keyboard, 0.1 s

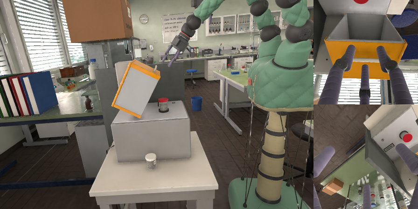R 279 -90 1182, 0 100 0, -18 0 -98, 102. L 52 102 1025, -60 80 1, 39 30 -87, 42. Camera 646, -3 31 95, 100 9 0

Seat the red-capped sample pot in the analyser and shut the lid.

L> a6 r2
